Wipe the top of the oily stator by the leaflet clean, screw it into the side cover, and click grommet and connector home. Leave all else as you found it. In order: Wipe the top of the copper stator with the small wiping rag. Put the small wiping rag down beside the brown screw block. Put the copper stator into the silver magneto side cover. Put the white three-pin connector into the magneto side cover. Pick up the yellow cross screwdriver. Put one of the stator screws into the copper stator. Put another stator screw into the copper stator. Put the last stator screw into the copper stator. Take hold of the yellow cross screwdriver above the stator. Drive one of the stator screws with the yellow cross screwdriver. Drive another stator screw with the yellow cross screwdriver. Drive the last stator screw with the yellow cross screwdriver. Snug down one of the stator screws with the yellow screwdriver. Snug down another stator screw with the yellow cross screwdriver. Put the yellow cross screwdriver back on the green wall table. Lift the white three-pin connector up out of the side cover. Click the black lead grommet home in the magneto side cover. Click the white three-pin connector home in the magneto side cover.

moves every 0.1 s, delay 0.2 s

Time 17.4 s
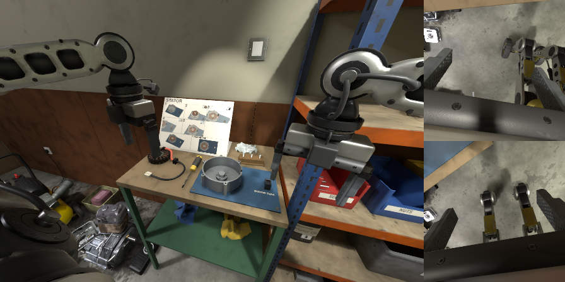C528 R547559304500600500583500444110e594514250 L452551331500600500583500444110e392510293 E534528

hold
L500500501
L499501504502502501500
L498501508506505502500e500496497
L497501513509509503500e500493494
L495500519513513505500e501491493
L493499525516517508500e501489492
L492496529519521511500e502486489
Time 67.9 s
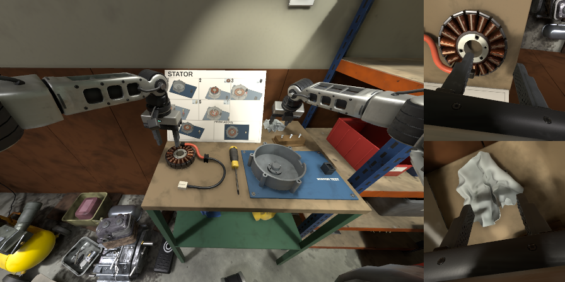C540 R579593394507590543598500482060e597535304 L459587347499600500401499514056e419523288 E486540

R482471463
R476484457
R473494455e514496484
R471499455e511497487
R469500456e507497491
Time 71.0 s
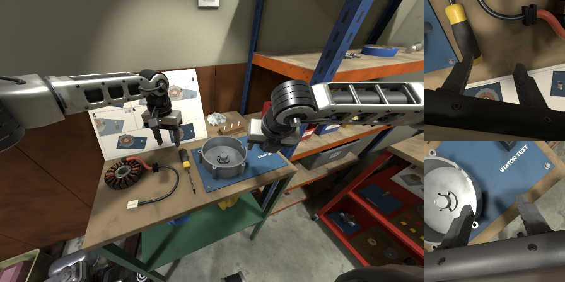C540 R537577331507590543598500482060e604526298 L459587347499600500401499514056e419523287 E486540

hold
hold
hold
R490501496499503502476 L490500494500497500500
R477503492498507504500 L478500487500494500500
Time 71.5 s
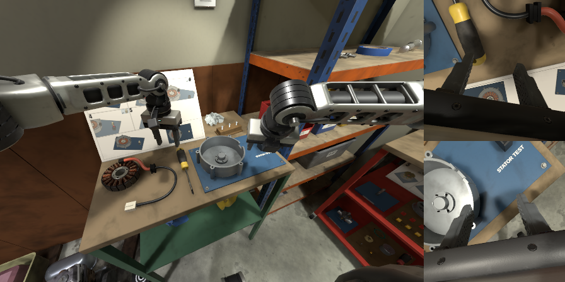C540 R537577331507590543598500482060e604526297 L459587347499600500401499514056e419523288 E486540

R461505487496512506500 L465500481500492500500
R451506484495516507500 L459500477500490500500
R446507482494518508500 L456500475500489499500
R445507481494518508500e445499526 L456500475500489499500
R446507481494518508500e446503521 L456500475500489500500
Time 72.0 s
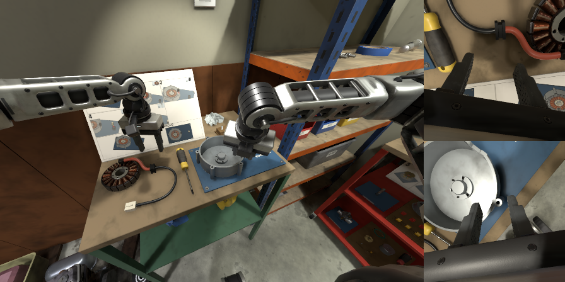C540 R519579325507593536593508463036e591526308 L444587338499600500400499501056e406521281 E486540

R446506481494519507500e444504516 L456500474499489500500
R446507481494519507500 L457499475499489500500
R445508481494519506500 L460500477499490500500
R445507481494519506500 L469500483500493500500
R446507481494518506500 L480500488500495500500
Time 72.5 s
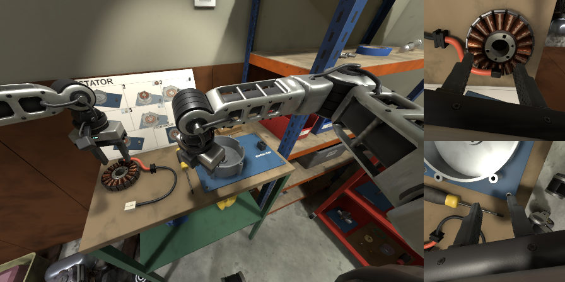C540 R490583315505597523573512433036e561528319 L421587325500600500402500480056e387521264 E486540

R446506482494518505500 L491500494
R446506482493519505500
R445506481494519504500
R446507481494519504500
R449506483494518503500
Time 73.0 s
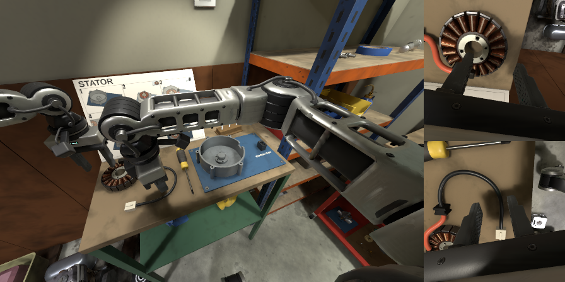C540 R461587306502599510544508411036e533533317 L413587321500600500403500474056e381521257 E486540

R455505486494516502500
R469504490496511502500
R483502494498506502500
R493501499500502501500
R498500500
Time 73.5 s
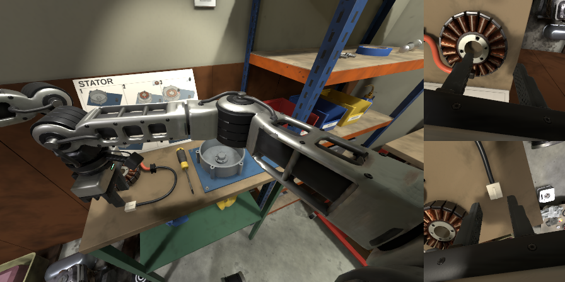C540 R439589298500600500518500402036e511536307 L413587321500600500403500474056e381521257 E486540

hold
hold
hold
hold
R499513500500497500500 L499512501
R499526500500494500500 L499523503500499501500
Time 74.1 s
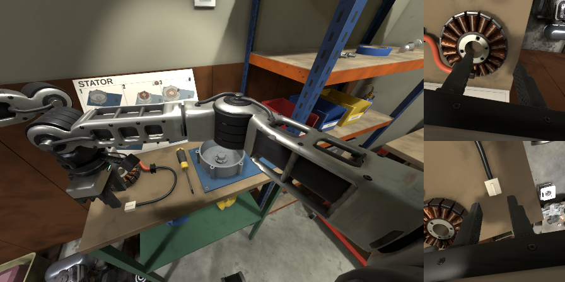C540 R438589297500600500518500402036e509536306 L413587321500600500403500475056e381521257 E486540

R499528500500495500500 L500525503e503506506
R499522500500497500500 L500520502
R500518499 L500516500
R500515500 L500514500
R500509501 L500508500
